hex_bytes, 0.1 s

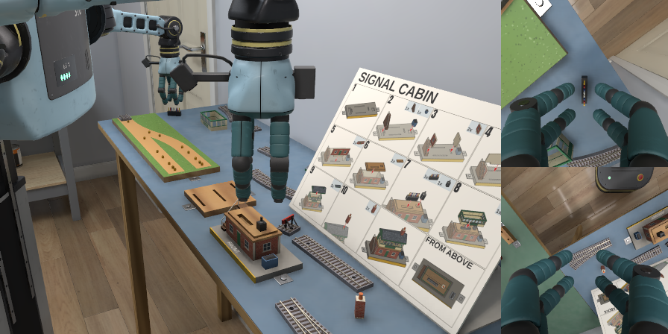R 10 217 496, 0 100 0, 5 0 100, 27, tips 19 -22 131, 19 22 131, -19 22 131, -19 -22 131. L -249 394 1543, 0 100 -1, 19 1 98, 23, tips 19 20 131, 19 -19 131, -19 -19 131, -19 19 131. Base. Camera 1310, 0 38 93, 100 1 0

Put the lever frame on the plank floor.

800800800800800800C268008008008008008008008008008008008007E780080C800800800CC4800800800800800800800800800800800800800800800
